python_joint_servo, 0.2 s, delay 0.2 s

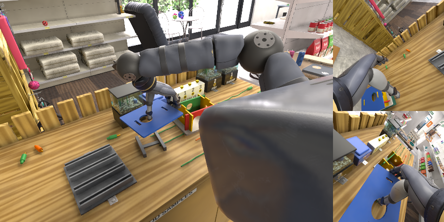R joints 126 15 -121 79 100 -105 130, 578 -169 121, 0 0 -100, 15 -99 0, 86, tips 15 -1 125, 21 100 126, 4 100 125, -13 99 122, -28 97 106. L joints 108 53 -66 84 78 -97 27, 580 339 250, 0 0 -100, -100 0 0, 96, tips 15 12 123, 21 -106 124, 4 -106 125, -13 -107 122, -28 -104 102. Torso joints 727. Camera 91 129 501, 69 -46 -56, -57 -82 -3
right.servo_j([2.196, 0.262, -2.116, 1.372, 1.753, -1.831, 2.274])
right.gripper.move(0.086)
right.move_thumb(0.015, -0.001, 0.125)
right.move_index(0.021, 0.100, 0.126)
right.move_middle(0.004, 0.100, 0.125)
right.move_ring(-0.013, 0.099, 0.122)
right.move_little(-0.028, 0.097, 0.106)
left.servo_j([1.883, 0.932, -1.158, 1.463, 1.359, -1.688, 0.478])
left.gripper.move(0.096)
left.move_thumb(0.015, 0.012, 0.123)
left.move_index(0.021, -0.106, 0.124)
left.move_middle(0.004, -0.106, 0.125)
left.move_ring(-0.013, -0.107, 0.122)
left.move_little(-0.028, -0.104, 0.102)
torso.move(0.727)

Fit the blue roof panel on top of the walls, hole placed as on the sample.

right.servo_j([2.231, 0.369, -2.104, 1.479, 1.624, -1.698, 2.012])
right.gripper.move(0.071)
right.move_thumb(0.015, 0.008, 0.126)
right.move_index(0.021, 0.096, 0.127)
right.move_middle(0.004, 0.097, 0.125)
right.move_ring(-0.012, 0.097, 0.122)
right.move_little(-0.028, 0.097, 0.107)
left.servo_j([1.883, 0.931, -1.158, 1.462, 1.359, -1.688, 0.478])
